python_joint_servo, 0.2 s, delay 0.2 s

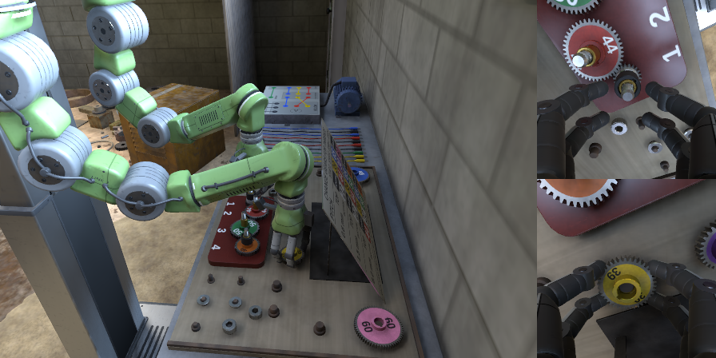R joints -12 7 39 59 132 131 75, 544 -102 30, 0 0 -100, 35 94 0, 39, tips 19 -27 146, 18 28 146, -18 28 146, -18 -28 146. L joints -15 -22 57 81 111 158 98, 426 110 80, 0 0 -100, -89 46 0, 37, tips 19 26 146, 18 -26 146, -18 -26 146, -18 26 147. Torso joints 765. Base. Camera 585 -766 656, -11 84 -53, 99 11 -4
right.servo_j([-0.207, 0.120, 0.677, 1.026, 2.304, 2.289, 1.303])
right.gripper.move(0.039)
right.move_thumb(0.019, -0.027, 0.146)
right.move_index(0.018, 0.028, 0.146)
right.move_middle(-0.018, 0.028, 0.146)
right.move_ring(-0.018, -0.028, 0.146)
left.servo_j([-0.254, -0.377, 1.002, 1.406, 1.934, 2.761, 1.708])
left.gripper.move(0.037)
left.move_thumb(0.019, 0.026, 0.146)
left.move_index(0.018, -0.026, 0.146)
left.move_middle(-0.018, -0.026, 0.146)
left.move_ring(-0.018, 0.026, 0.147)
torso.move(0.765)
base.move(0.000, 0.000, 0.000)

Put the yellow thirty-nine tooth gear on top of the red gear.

right.servo_j([-0.207, 0.122, 0.677, 1.024, 2.304, 2.290, 1.302])
right.gripper.move(0.024)
right.move_thumb(0.018, 0.001, 0.134)
right.move_index(0.018, -0.012, 0.127)
right.move_middle(-0.018, -0.012, 0.127)
right.move_ring(-0.018, 0.012, 0.127)
left.servo_j([-0.193, -0.406, 1.224, 1.238, 1.850, 2.847, 1.525])
left.gripper.move(0.077)
left.move_thumb(0.019, 0.049, 0.146)
left.move_index(0.018, -0.049, 0.146)
left.move_middle(-0.018, -0.049, 0.146)
left.move_ring(-0.018, 0.049, 0.147)
